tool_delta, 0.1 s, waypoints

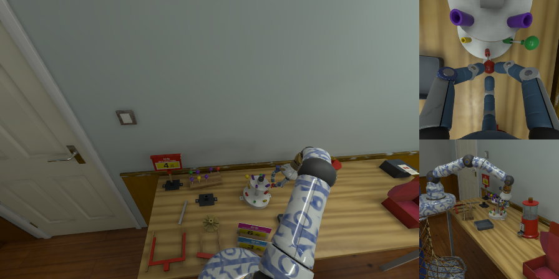R 384 720 546, -42 91 1, 36 16 92, 18, tips 0 -16 145, 16 9 146, -14 9 146. Base. Camera 845, 0 59 80, 100 0 0

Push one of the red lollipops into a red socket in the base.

R516501472500500501511t500492500i506504500m493504500
